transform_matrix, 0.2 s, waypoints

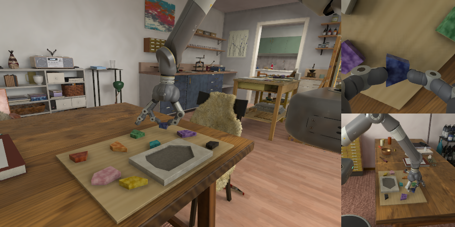R 643 64 810, 4 2 -100, 78 63 5, 28, tips 0 -28 158, 30 107 171, 0 24 160, -30 107 171. Camera 42 543 1070, 73 -63 -27, -64 -77 4
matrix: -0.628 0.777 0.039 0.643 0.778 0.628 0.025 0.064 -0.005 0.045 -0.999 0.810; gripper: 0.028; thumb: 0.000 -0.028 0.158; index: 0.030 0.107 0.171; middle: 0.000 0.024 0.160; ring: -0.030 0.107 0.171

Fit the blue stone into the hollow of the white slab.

matrix: -0.533 0.845 0.035 0.591 0.846 0.533 0.021 0.093 -0.001 0.041 -0.999 0.823; gripper: 0.013; thumb: 0.000 -0.024 0.156; index: 0.030 0.103 0.173; middle: 0.000 0.019 0.159; ring: -0.030 0.103 0.173
